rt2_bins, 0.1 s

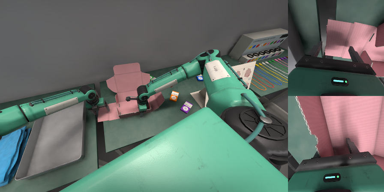R 467 -195 16, 2 12 -99, 96 -28 -1, 68. L 592 56 35, -4 -5 -100, -27 -96 6, 92. Base. Head -29 52. Camera 117 -36 684, 54 -30 -78, -48 -88 0

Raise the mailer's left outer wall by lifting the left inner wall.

0 128 128 128 128 128 128 93 129 128 124 128 128 128 43 128 128 128 128 128
